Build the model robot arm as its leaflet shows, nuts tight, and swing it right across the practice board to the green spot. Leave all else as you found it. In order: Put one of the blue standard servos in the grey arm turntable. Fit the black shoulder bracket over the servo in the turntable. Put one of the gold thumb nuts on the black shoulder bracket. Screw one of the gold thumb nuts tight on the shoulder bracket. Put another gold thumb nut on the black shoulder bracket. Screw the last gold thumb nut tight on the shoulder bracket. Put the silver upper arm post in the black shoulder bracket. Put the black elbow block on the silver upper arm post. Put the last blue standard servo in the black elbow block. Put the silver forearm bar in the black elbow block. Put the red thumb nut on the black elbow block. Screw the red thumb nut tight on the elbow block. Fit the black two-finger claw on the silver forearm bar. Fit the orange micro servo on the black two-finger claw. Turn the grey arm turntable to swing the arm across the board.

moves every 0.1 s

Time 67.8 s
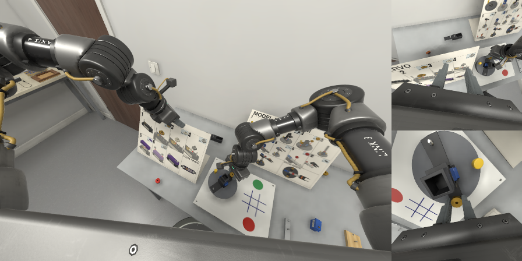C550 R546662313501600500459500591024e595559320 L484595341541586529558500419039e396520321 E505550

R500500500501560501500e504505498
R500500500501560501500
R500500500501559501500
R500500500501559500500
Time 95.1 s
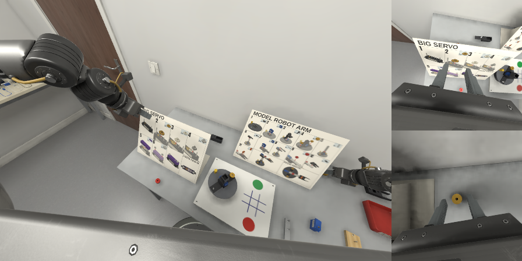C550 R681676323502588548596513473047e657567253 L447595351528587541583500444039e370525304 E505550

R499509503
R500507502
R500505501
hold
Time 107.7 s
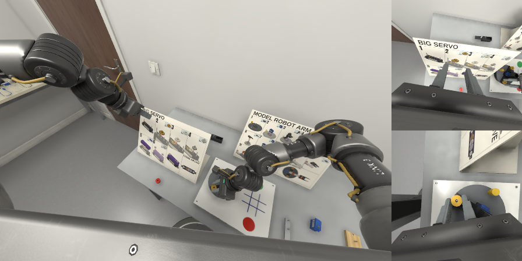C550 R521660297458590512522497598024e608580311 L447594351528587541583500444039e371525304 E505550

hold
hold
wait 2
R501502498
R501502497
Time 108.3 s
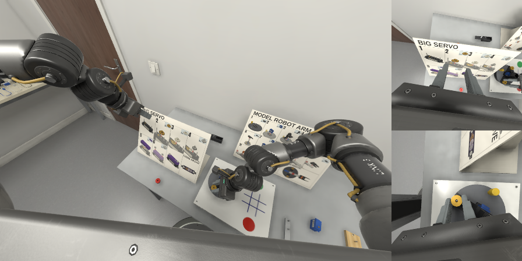C550 R521660297458590512522497598024e608580311 L447595351528587541583500444039e370525304 E505550

R500503496
hold
R499503496
R497503496
hold
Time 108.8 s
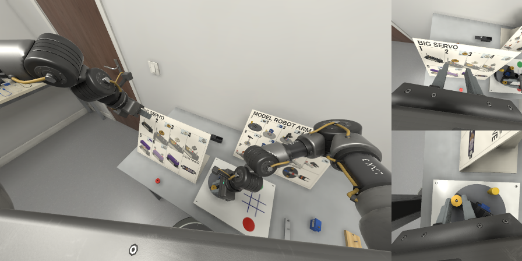C550 R521660297459590512522497597024e607580311 L447594351528587541583500444039e370525304 E505550

R496502496
R494502496
R494502497
R494502498
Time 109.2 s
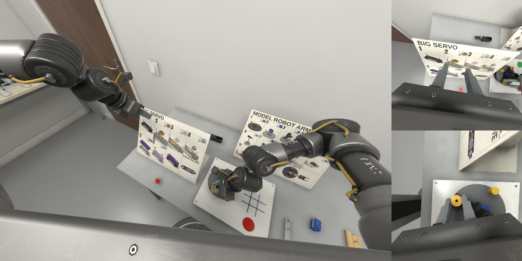C550 R520660297459590513523497597024e606580311 L447594351528587541583500444039e370525304 E505550

R496502499500500501500
R498502500
R500502500500501501500
R501502500500502501500
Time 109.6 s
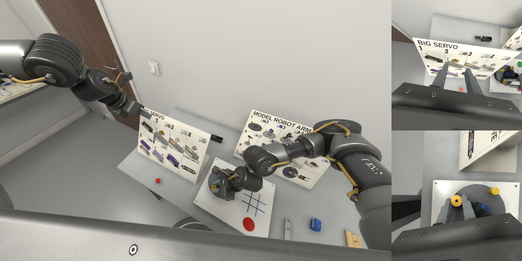C550 R521660297459590513523497597024e607580311 L447594351528587541583500444039e370525304 E505550

R502502501
hold
R502503501
R501503500500500500500
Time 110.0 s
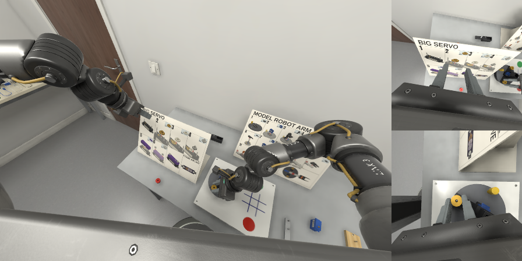C550 R521660297458590513524497597024e608581311 L447594351528587541583500444039e371525305 E505550

R501503501
R502503502
R503503503
hold
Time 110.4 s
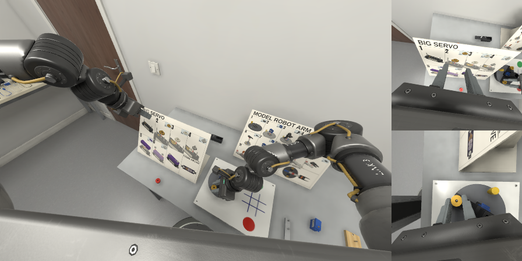C550 R521660297458590513524497597024e608581311 L447594351528587541583500444039e371525305 E505550

R503503504
R504503505
R505503505
R501500501500500500500
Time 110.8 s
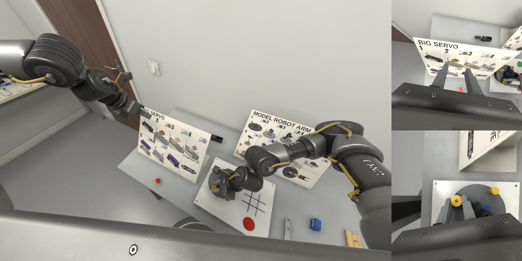C550 R521660298458590513524497597024e609581311 L447594351528587541583500444039e371525305 E505550

hold
hold
hold
hold
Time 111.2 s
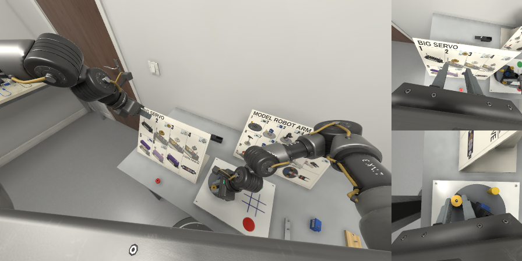C550 R521660297458590513524497597024e608581310 L447594351528587541583500444039e370525304 E505550

R500500500
hold
hold
hold
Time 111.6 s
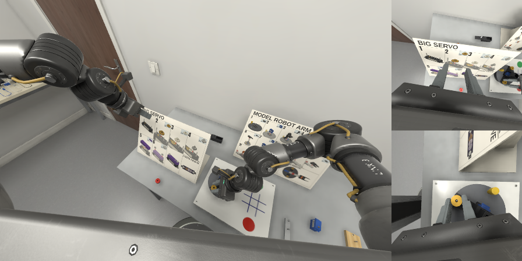C550 R521660297458590513524497597024e607581310 L447594351528587541583500444039e370525304 E505550

R500500500500500500513
hold
hold
hold
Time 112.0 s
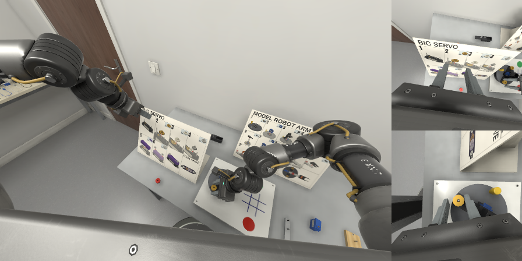C550 R521660297458590513524497597036e607581311 L447594351528587541583500444039e371525305 E505550

hold
R502501503498500497500
R502502503496500491500
R502502504495500487500
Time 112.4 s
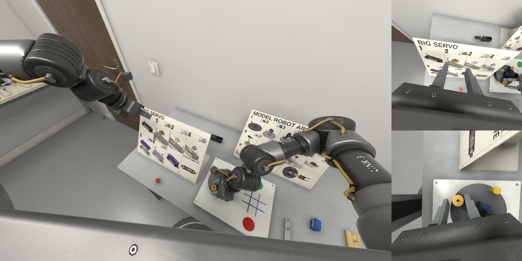C550 R521660297461591512524497597036e601578315 L447594351528587541583500444039e370525305 E505550

R501502504495500485500
R501502502495500485500
R501501501495500485500
R501500499495500485500
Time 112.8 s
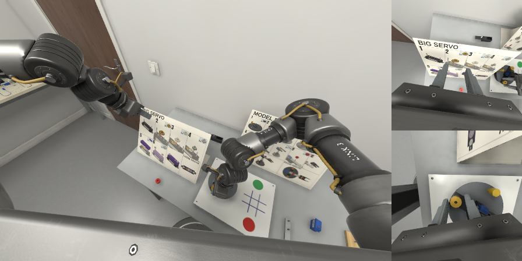C550 R521661297481598506524499597037e582569322 L447595351528587541583500444039e371525304 E505550

R501500499495500485500
R500500499496500488500
hold
hold
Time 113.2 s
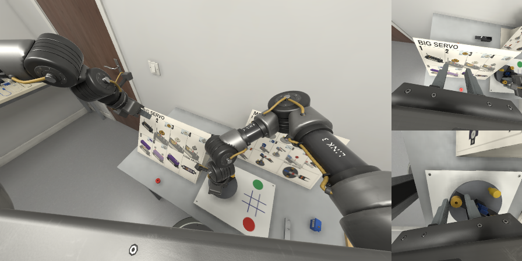C550 R521661297499600500524500597037e570566324 L447594351528587541583500444039e371525304 E505550

R501500500500500500463
hold
hold
hold
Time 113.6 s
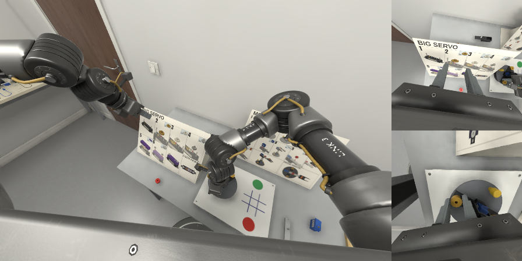C550 R521661297500600499524501597027e569566324 L447594351528587541583500444039e370525304 E505550

hold
hold
hold
hold
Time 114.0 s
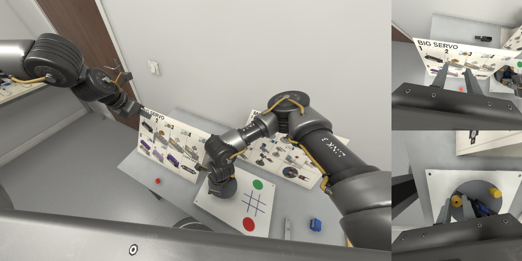C550 R521661297500600499524501597024e569566324 L447594351528587541583500444039e370525304 E505550

R501500501500504500500
R501500501500522500500
R501500501500542499500e500501500
R501500501500553499500
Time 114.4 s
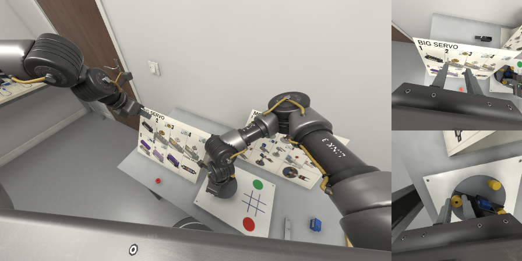C550 R521661297500600499552501585024e570566324 L447594351528587541583500444039e370525304 E505550

R501500501500555499500
R501500501500556499500e496494501
R501500501500556499500
R501500501500555499500e499497501
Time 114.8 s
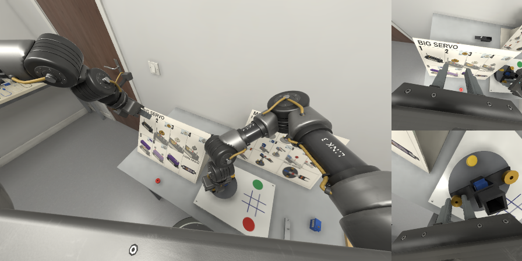C550 R521661297500600499595501532024e569566324 L447594351528587541583500444039e370525304 E505550

R501500501500556499500
R501500501500555499500
R501500501499556499500
R501500501499556499500e498495501
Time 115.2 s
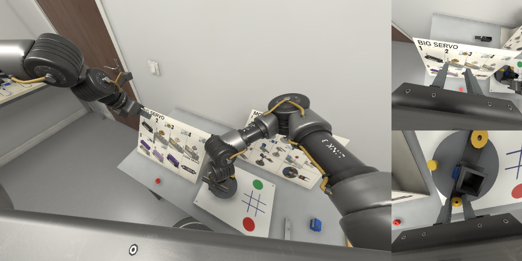C550 R521661297499600499584500445024e570568324 L447594351528587541583500444039e370525304 E505550

R501500501499556499500e495489502
R501500501500556499500
R501500501499555499500
R501500500499556499500
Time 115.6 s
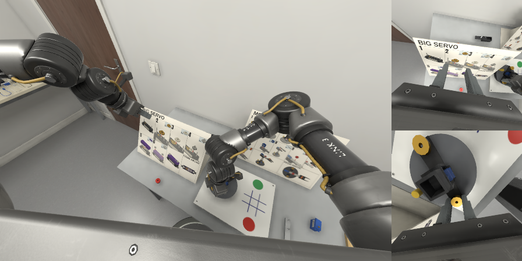C550 R521661297499600499518500402024e570567324 L447594351528587541583500444039e371525304 E505550

R501500500499555499500e501504499
R501500500499555499500
R501500500499552499510e498492502
R501500500499533500500
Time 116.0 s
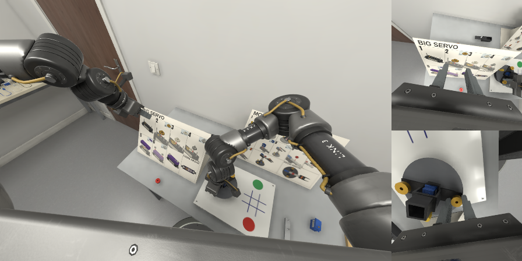C550 R521661297499600500443499418030e570567324 L447594351528587541583500444039e370525304 E505550

R501500500500513500500
hold
R500500499500496500500
R500500499499475500500e497494501
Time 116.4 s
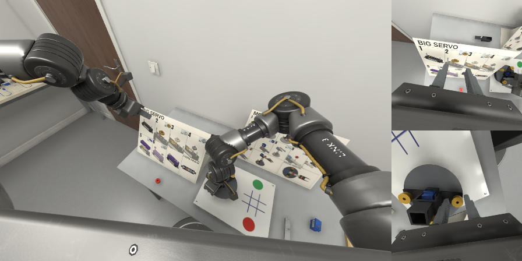C550 R521661297499600500435499424034e570566324 L447594351528587541583500444039e370525304 E505550

R500500500500453500500
R500499500500443500500
R500499500500441500500
R500500500500440501500e496492501
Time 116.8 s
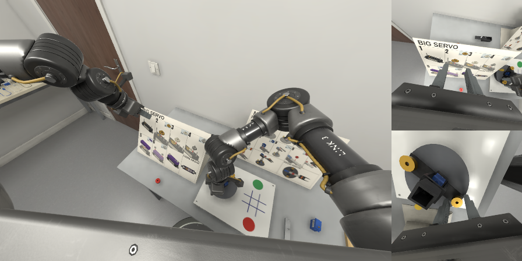C550 R521661297500600499506499400034e568563325 L447594351528587541583500444039e370525304 E505550

R500500500500440501500
R500500500500440500500
R500500500500440500500
R500500500500440501500e494492500
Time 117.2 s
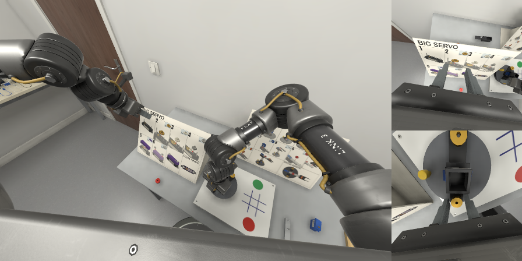C550 R521661297500600499580499440034e566561325 L447594351528587541583500444039e370525304 E505550

R500499500500440501500
R501499500501440501500
R500500500501440501500
R500500500500440500500e494492501
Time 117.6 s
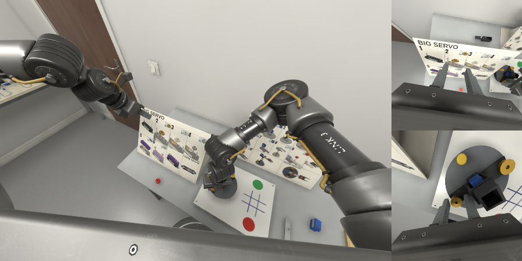C550 R521661297500600500597500524034e564558325 L447595351528587541583500444039e370525304 E505550

R500500500500441500500
R500500500500441500500
R500500500500441501500
R500500500500441501500e496493500
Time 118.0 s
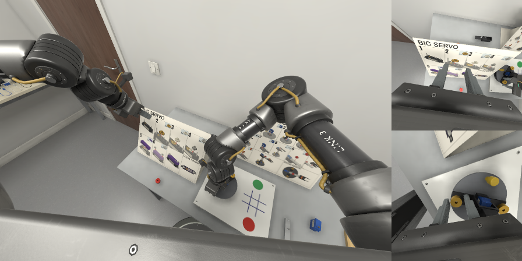C550 R521661297500600500554500584034e562555325 L447595351528587541583500444039e370525304 E505550

R501500500500440501500
R500500499500440500500e501502500
R500499500501441500500
R500500500500440501500
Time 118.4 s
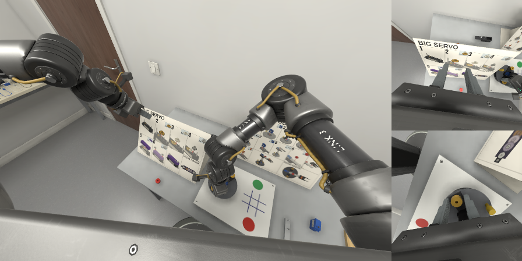C550 R521662297500600500461500592034e562555325 L447595351528587541583500444039e370525304 E505550

R500500500500440501500
R500500500500440500500
R500500499500445500466
R500500500500465500500
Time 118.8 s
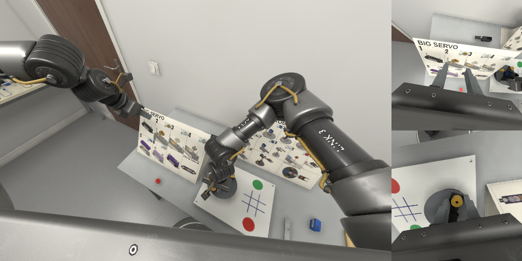C550 R521662297500600500408500539034e560553325 L447595351528587541583500444039e370525304 E505550

R501499500500486500500
hold
hold
hold
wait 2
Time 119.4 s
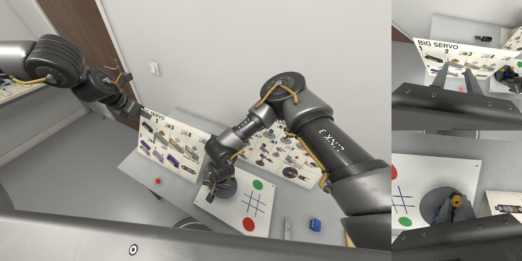C550 R521662297500600499402500519025e560553325 L447595351528587541583500444039e370525304 E505550

R501500500500525500500
R501500500500549500500e503505499
R501500500500559500500
R500500500500559499500
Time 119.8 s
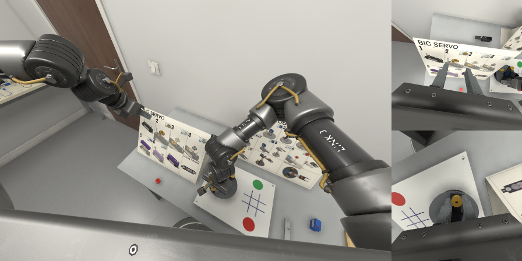C550 R521662297499600500427500568025e562554325 L447595351528587541583500444039e370525304 E505550

R500500500499560499500
R500500500499559500500e506506500
R500500500499560500500
R500500500499560500500
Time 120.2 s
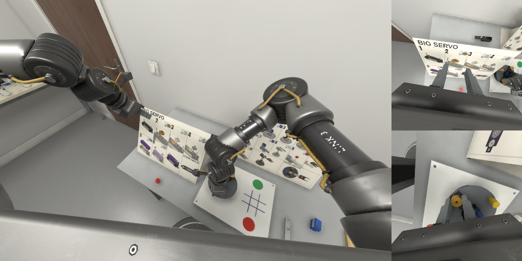C550 R521661297500600500506500600025e564557325 L447594351528587541583500444039e370525304 E505550

R500500500499559500500e505504500
R500500500499560500500
R500500501499560499500
R500500501499560500500
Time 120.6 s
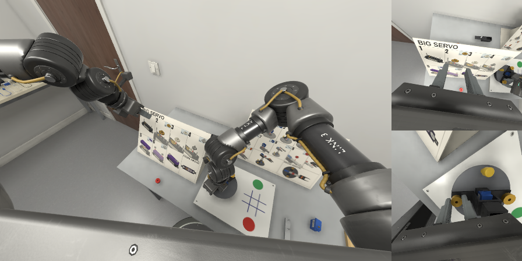C550 R521661297500600499580500560025e565560325 L447594351528587541583500444039e370525304 E505550

R501500501500560500500
R501500501500560500500e504505499
R501500501500560500500
R501500501499559499500
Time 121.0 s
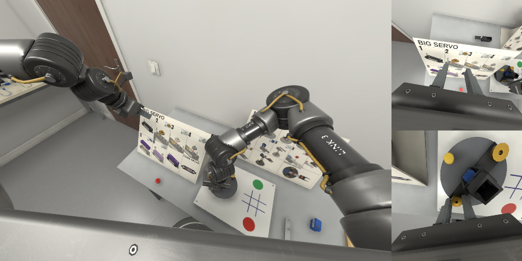C550 R521661297499600499597501477025e568562325 L447594351528587541583500444039e371525304 E505550

R501500501499560499500
R501500501500561499500e504505500
R501500501500561499500
R501500501499559499500
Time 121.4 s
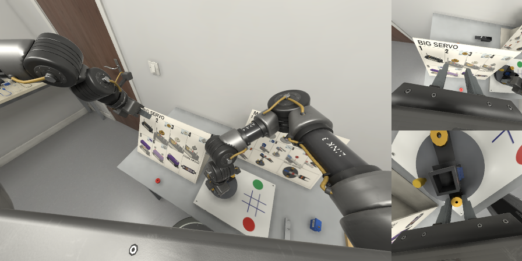C550 R521661297499600500544500410025e569566324 L447594351528587541583500444039e370525304 E505550

R502500501499559499500e503504499
R502500500499560499500
R502500500499560499500
R502500500499556499510
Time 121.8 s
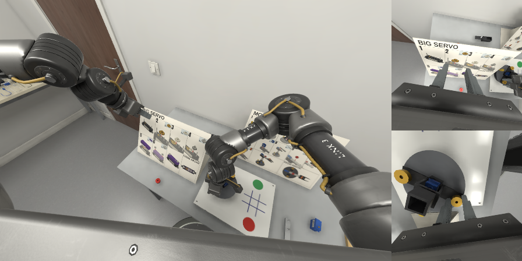C550 R521661297499600500460500408025e571568324 L447594351528587541583500444039e371525304 E505550

R501500500499536500500
hold
hold
R500500500500496500500e498496501
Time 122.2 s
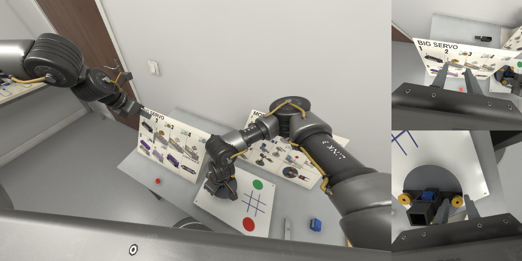C550 R521661297499600500433499426035e571570323 L447594351528587541583500444039e370525304 E505550

R500500500500476500500e497494501
R500499499500454500500
R500500499500442500500
R500500499500440500500
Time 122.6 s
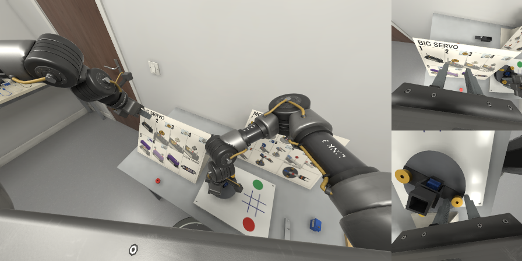C550 R521662297499600499482499402035e570568324 L447595351528587541583500444039e370525304 E505550

R500500500500440501500e495492501
R500500500500440501500
R500500500501440501500
R500499500501440501500
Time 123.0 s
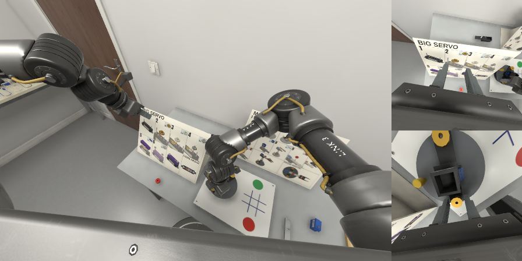C550 R521661297499600499564500423035e569565324 L447594351528587541583500444039e370525304 E505550

R501499500501440500500
R501500500500440500500e494492501
R500500500500440500500
R500500500500440501500
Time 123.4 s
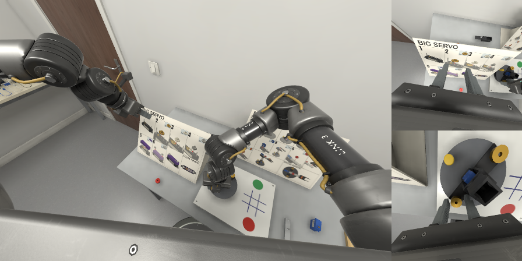C550 R521661297500600499600500500035e567562325 L447594351528587541583500444039e370525304 E505550

R500500500500440501500e496491501
R500500500501441501500
R500499500501440501500
R500500500500441500500
